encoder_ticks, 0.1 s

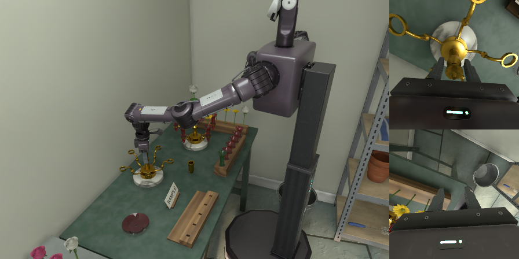R joints 102 84 -126 104 -66 -4 -20, 373 -446 191, 0 0 -100, -78 -62 0, 44. L joints 58 35 -56 41 -79 -27 127, 578 366 131, 0 1 -100, -66 75 1, 44. Torso joints 851. Base. Camera -299 1187 984, 49 -71 -51, -83 -56 -3
3212,3004,614,3226,1292,2000,1817,44,2712,2452,1405,2520,1155,1744,3490,44,851,0,0,2048

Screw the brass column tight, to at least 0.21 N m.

3212,3003,614,3226,1292,2000,1817,44,2713,2450,1406,2514,1157,1748,3485,28,851,0,0,2048
